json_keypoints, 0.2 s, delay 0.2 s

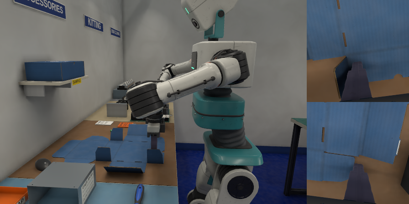R 305 -188 12, 0 -1 -100, 0 -100 1, 0. L 305 94 15, 0 0 -100, 0 -100 0, 0. Base. Camera 244 946 449, 8 -97 -21, -100 -8 1
{"right": {"points": [305.2, -187.3, 132.1, 305.1, -178.0, 12.0, 305.1, -198.0, 12.1]}, "left": {"points": [304.9, 93.9, 134.8, 305.3, 84.4, 14.8, 305.4, 104.4, 14.8]}, "base": [0.0, 0.0, 0.000]}

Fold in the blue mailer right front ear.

{"right": {"points": [305.9, -184.1, 144.8, 305.8, -174.1, 24.8, 305.7, -194.2, 24.8]}, "left": {"points": [305.2, 94.0, 127.8, 305.3, 84.2, 7.8, 305.4, 104.4, 7.9]}}
